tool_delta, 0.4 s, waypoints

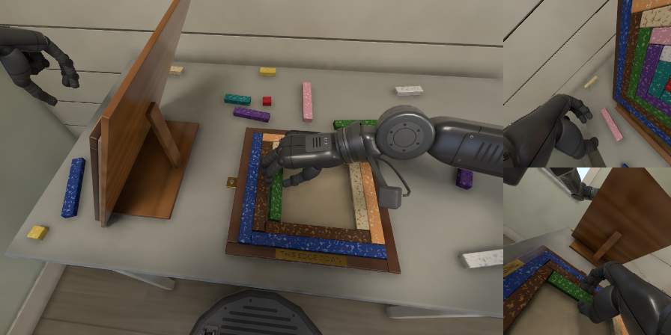R 47 413 236, -34 94 4, -93 -34 12, 18, tips 15 30 124, 24 63 125, 6 64 125, -10 43 56, -22 41 51. L -360 287 361, 0 100 1, -28 1 -96, 34, tips 15 -22 125, 24 -72 126, 6 -72 126, -10 -40 66, -21 -38 59. Base. Head 6 47. Camera 1241, -1 84 54, 100 2 0

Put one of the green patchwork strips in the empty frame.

R501504499500500500506t500496500i500503500m500503500r500500500l500500500 L500500500t500500500i500500500r500500499l501500499 B500500500
